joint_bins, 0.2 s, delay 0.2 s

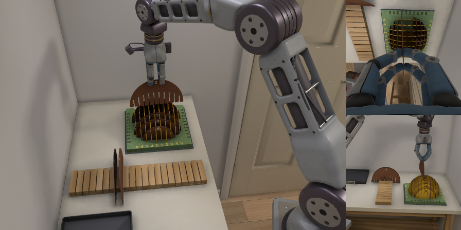R joints 33 32 75 -1 71 35, 830 -353 241, 1 -3 -100, 38 -92 3, 0, tips 18 -7 146, 18 6 145, -18 6 145, -18 -7 146. Torso joints 352. Base. Camera 566 536 854, 17 -75 -64, -97 -23 0

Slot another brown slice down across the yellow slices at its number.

128 128 128 129 128 127 0 128 128 128 128 128 128 128 128 128 128 128 128 128 128 128 128
